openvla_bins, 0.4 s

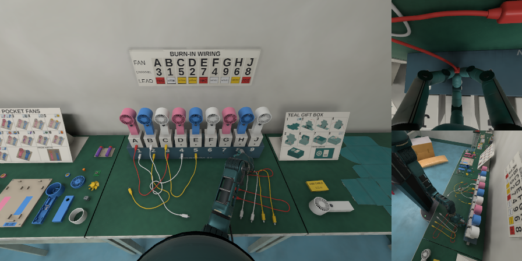R 226 132 844, 7 -21 98, -84 -54 -6, 1, tips 0 -12 150, 11 7 150, -1 1 144. Base. Head 0 46. Camera 757, 0 -70 -72

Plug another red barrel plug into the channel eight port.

128 124 132 128 128 128 31 128 128 128 127 128 128 127 128 129 128 128 128 128 128
